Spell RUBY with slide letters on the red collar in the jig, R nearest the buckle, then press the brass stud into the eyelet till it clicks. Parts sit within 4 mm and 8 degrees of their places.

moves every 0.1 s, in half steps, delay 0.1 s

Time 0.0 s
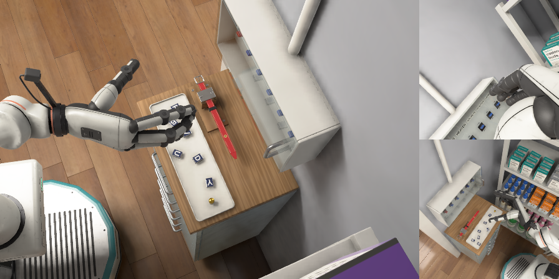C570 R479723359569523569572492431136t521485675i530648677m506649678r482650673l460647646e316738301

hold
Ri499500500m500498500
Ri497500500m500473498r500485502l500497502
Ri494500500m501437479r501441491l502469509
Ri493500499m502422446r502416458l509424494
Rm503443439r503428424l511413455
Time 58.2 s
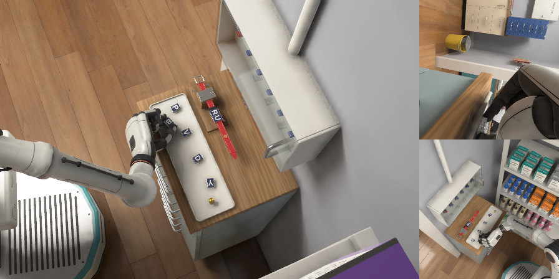C570 R477836385562551560432496573010t520543676i522587678m509562593r486558583l469558575e387729328

R503488502498492503500m500501497r499502498
R509486501495484504500
R514488500495474504500
R516490498495466504500i501492498m500501499r500501499
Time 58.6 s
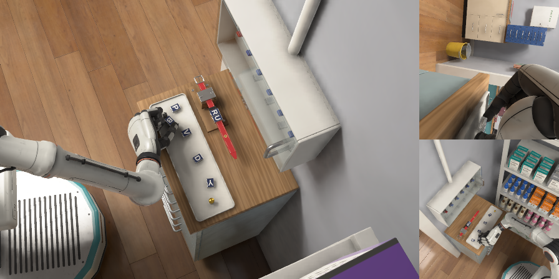C570 R479833386553554565424497565011t521543676i522587678m509563591r485560581l469559574e391732329

R512494496498462503500t500509498i501490498l500500499
R513496499499462502500t501511497i502489497m500501499r500501498
R518498505501462498500t501512497i502488496
R522500510504464498500t501514497i502486496r500501499
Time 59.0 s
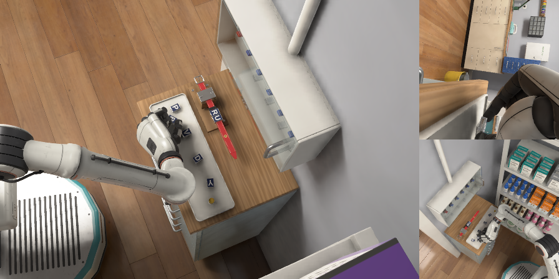C570 R481833387532556576409497540011t521543676i523586678m509564590r486560580l469559573e402743329

R522502510506464499500t502515496i502485495
R517502507507464497500
R511504505508464498500t501515496
R506508502508470498500
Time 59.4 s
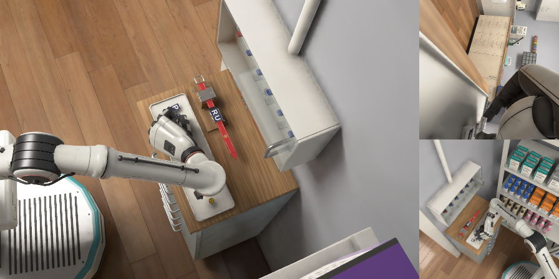C570 R484833389509553584401496513010t521544676i522586678m509564589r486561580l469559573e414762332

R503514502506480499500
R500510500503490499500
R500508500503496499500
hold
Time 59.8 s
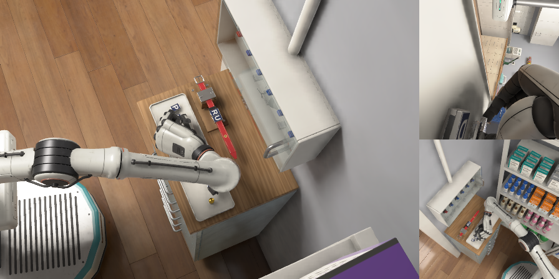C570 R484836389500551586400496503010t520544676i522586678m509564589r486561580l469559573e418771333

R497500501
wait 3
R498498499t501508498i501493498
Rt500499500i500499500
Ri500501500
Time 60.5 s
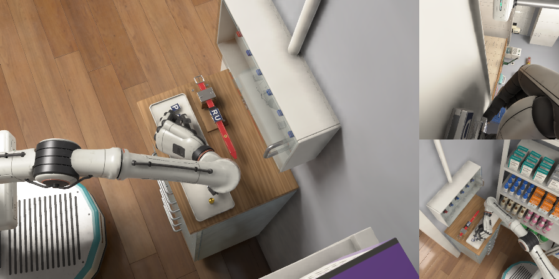C570 R484836389501550586400496503011t520544676i522587678m509564589r486561580l469559573e418772333

R497496501t500498500i500501500
R496492499500506500500t500498500i500502500
R496488499500512500500t500498500i499503500
R493480500500524500500t501493500i499509500m500498504r500499502l501498503
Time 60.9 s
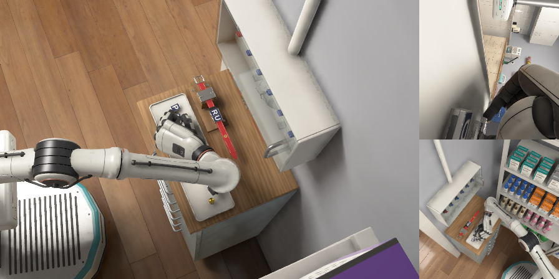C570 R484835389503550586400496506015t519541677i522589678m509564589r486561580l469559573e416767332

R490474500500532500500t501495500m500499505r500497509l501496505
R488468499498536499500m500498511r500499507l501498507
R490468500498538499500t501500500r500499504l501499504
R490470500498538499500m500501506r500500503l501500502
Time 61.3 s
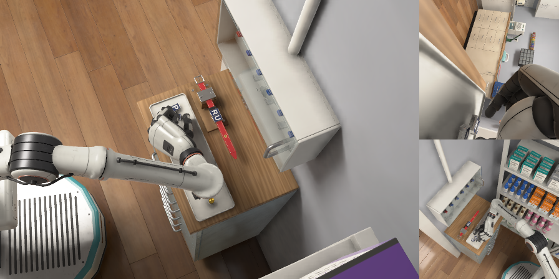C570 R484830389524551583405496529023t520536677i521598678m509562598r486559587l469556579e406748330

R492474502500538500500m500500503l501500502
R491482503500538500500m499500503r500500503l500500502
R492492504499538502500m499500503r500500503l500500502
R492496504499536502500m500500503r500500503l500500503
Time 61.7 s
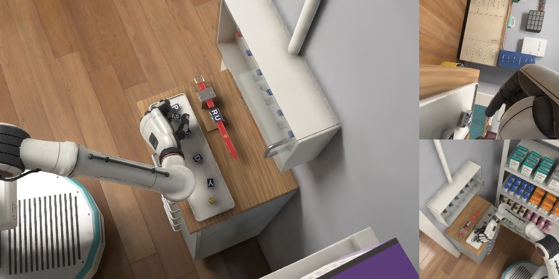C570 R484826389547551572417497556023t521536677i522598678m509561603r486558590l469556581e394734329

R494496505500538500500
R493496507500538500500m500500502r500499502l501500502
R493496507500538500500
R494498508500538500500r500499501l501500501
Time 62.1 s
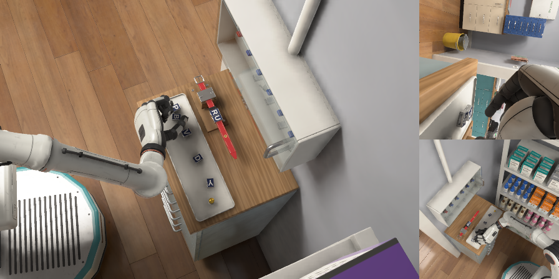C570 R484826390565551556437496577023t521536677i522598678m509561605r486558593l470555584e382726331

R496496509500538500500
R498496511500538500500
R496496509498536499500
R496496509500538500500
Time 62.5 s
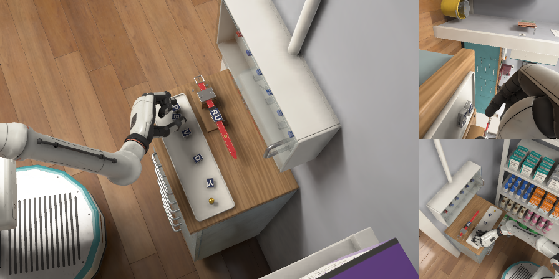C570 R484826391578552535461496592023t521536677i522598678m509561605r486557594l470555584e372720334

R496496509501538498500
R498496511501538498500
R498496511500538500500
R498496511500538500500
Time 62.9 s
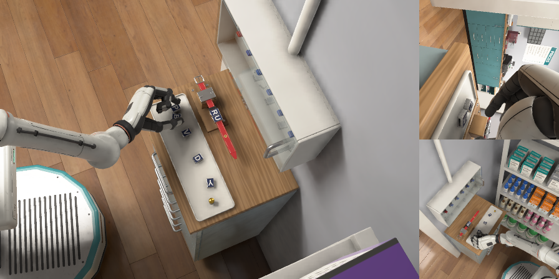C570 R485826391585552511490496599023t521536677i522598678m509561605r486557594l470555584e363716338

R497496508499536497500
R497496508499534497500
R499494509499530497500
R500494507501528498500
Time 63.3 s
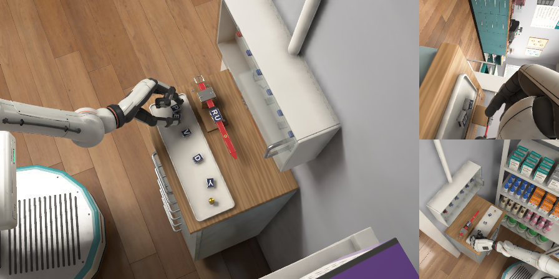C570 R484826392585552488516497599023t521536677i522598678m509561605r486557594l470555584e359715341

R501496506501528498500
R501496506499528497500
R501496506499528497500
R501496506499528497500
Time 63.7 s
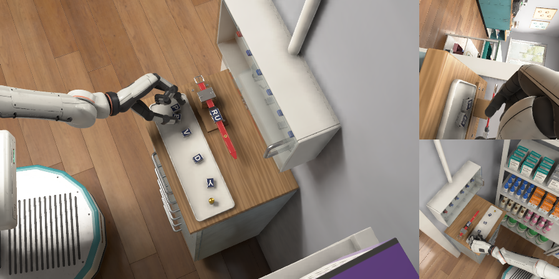C570 R484826392581552471536497593023t521536677i522598678m509561605r486557594l470555584e359716345

R503494507498530499500
R503496507498532499500
R504496508499534497500
R505496506499536497500
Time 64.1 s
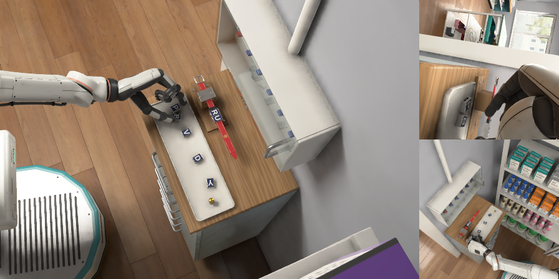C570 R484826393572552454556497583023t521536677i522598678m509561605r486557594l470555584e361718352

R504496505498538499500
R504496505498538499500
R505496506498538499500
R507496504499540497500
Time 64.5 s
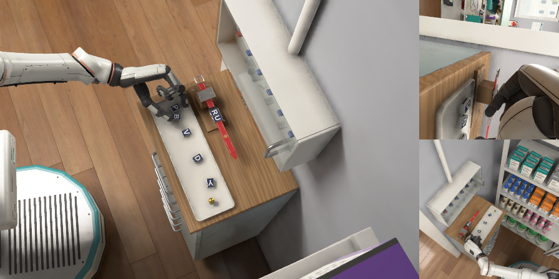C570 R484826394557552436576497565023t521536677i522598678m509561605r486557594l470555584e366722360

R507496504499540497500
R508496503497538498500
R508496503497538498500
R506496502498540499500
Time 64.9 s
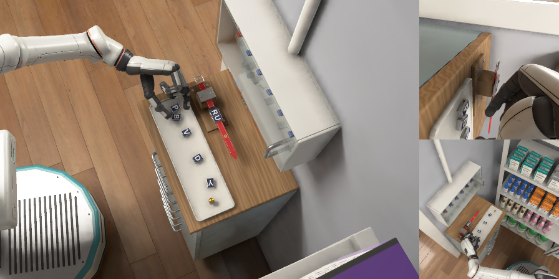C570 R484826394536551422592497540023t521536677i522598678m509561605r486557594l470555584e373730370

R506496502498540499500
R506496502498538499500
R507496500498538499500
R506496499498532499500
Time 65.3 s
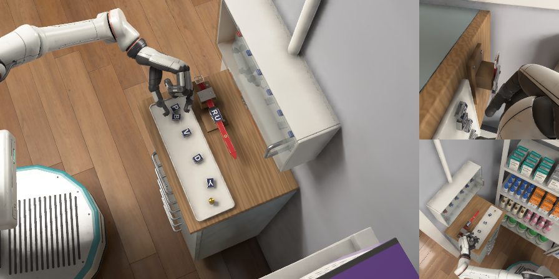C570 R484826394512552415599497512023t521536677i522598678m509561605r486557594l470555584e381741378

R503498499498522499500
R501498498497512501500
hold
hold
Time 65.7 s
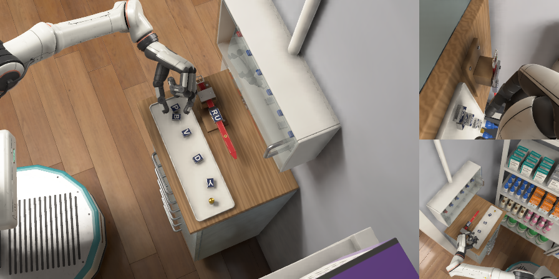C570 R484826394499551414600497497023t521536677i522598678m509561605r486557594l470555584e384747381

hold
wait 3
R498496496501500498500
R499496494
hold
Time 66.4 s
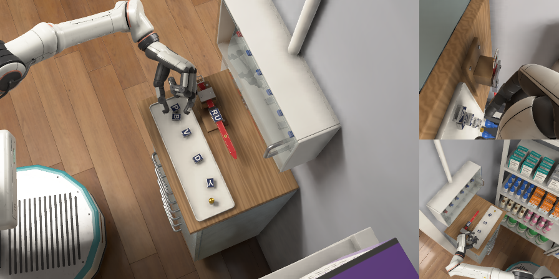C570 R484826394500551414600496497023t521536677i522598678m509561605r486557594l470555584e384746381

R499498497
hold
R497500498
R495512497500502500500
R494524498
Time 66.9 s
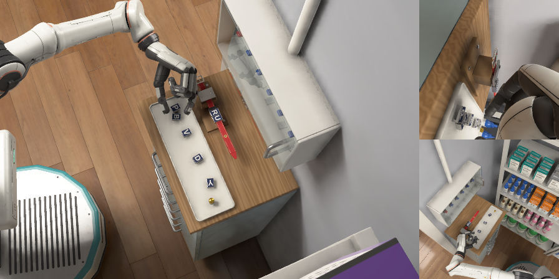C570 R484826394499551414600496497023t521536677i522598678m509561605r486557594l470555584e384747382

R496532499
R496532499
R497526498
R498518496
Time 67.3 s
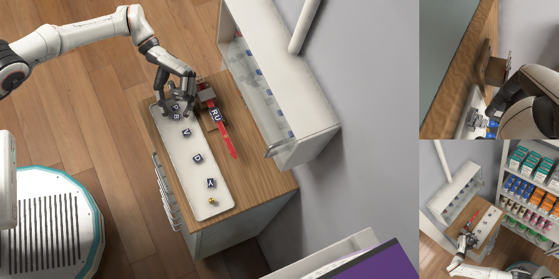C570 R484833394499551414600497496023t521536677i522598678m509561605r486557594l470555584e386750383

R498512496
R498508499
hold
R499500497i500499499
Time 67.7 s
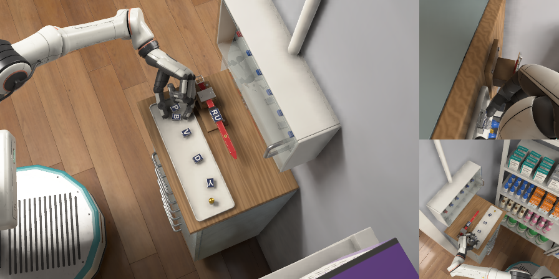C570 R484836394499551414600496497022t520536677i522598678m509561605r486557594l470555584e386751384

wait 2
Rt501503500i499499500
Rt501505500i499498500
hold
Rt501505500i500497500
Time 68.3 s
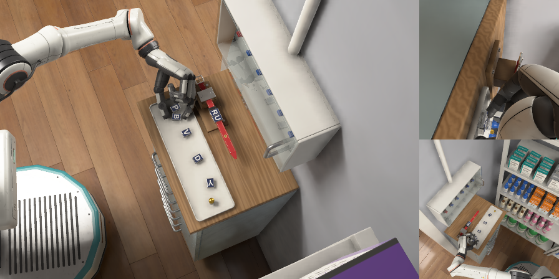C570 R484836394499551414600497497017t520539677i521595678m509561605r486557594l470555584e386751384

Rt501505500i500497500
Ri500497500
Rt501504500i500496500
Rt501505500
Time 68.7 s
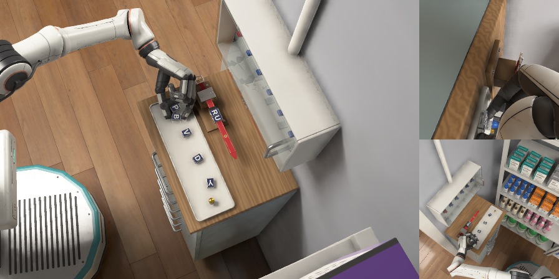C570 R484836394499551414600497497012t520544677i522592678m509561606r486557594l470555584e386751384

Ri500496500
Rt501502499i500499499
Rt502506498i501493498m500500497r500500498l500500498
Rt502508498i501492498m500499495r500500496l501500496
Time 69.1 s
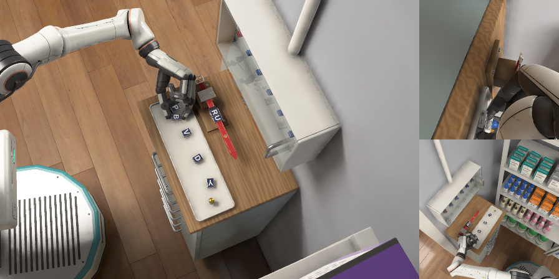C570 R484836394499551414600497497010t520545676i522590677m509562605r486557593l470555584e386751384

Rt502506498i501495499r500500496
Rm500500495r500500496l501501496
Rm500500495r500500496l501501496
Ri500495499r500500496
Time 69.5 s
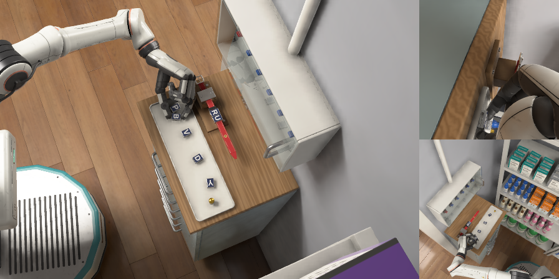C570 R484836394499551414600497497009t521546676i522590678m509561598r486557588l470556579e386751384

Rm500500496r500501496l500501497
Rm500500496r499501496l500501497
hold
Rt501505499m500501497r499501497l500501498
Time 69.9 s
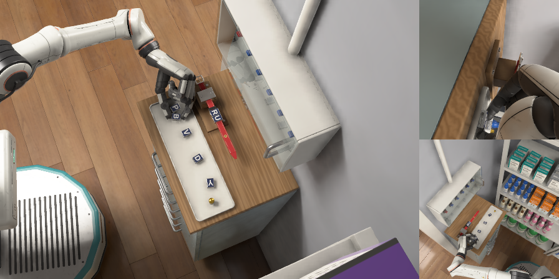C570 R484836394499551414600497497009t521546676i522590678m509561594r486558583l470558575e386751384

hold
hold
Rm500501498r500502499l500501499
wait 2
R498478496
R501456496
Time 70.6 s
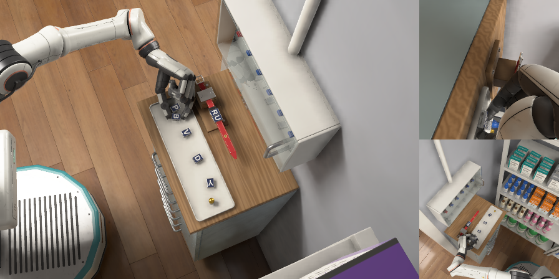C570 R484835394499551414600497497010t521546676i522590678m509563590r486560581l469559573e386750383

R507428490503498499500t501506499i501494498r500501499
R516416484504494501500t500505499
R529418476504488501500t500506499
R537436470503484499500t500508498i501493498m500501499
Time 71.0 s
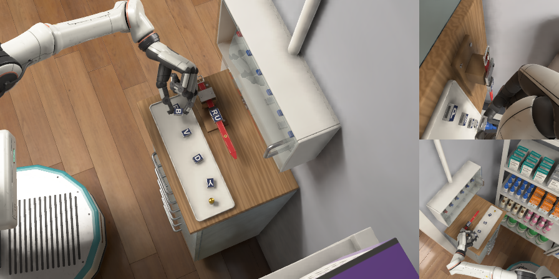C570 R488818391503553415600497502010t521545676i522589677m509563590r486561580l469559573e383741377

R547466459503482499500t501510498i501492498l500500499
R553486447503482499500t501511497i501490498r499501499
R551498428503482499500t501513497i501489497
R544500414503482499500t501513496i502486496
